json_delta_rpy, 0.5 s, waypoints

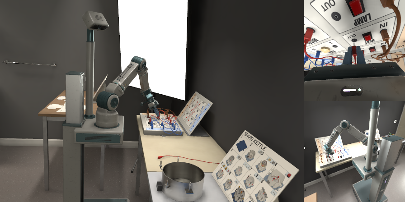R 456 431 83, 53 -18 -83, 32 95 0, 11. Base. Camera 170 -1601 683, 11 97 -23, 99 -9 7

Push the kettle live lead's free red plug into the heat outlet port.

{"arm": {"position": {"x": 3.2, "y": -0.2, "z": -9.8}, "rotation": {"roll": -0.1, "pitch": -1.1, "yaw": 0.0}, "grip": 0.00}}
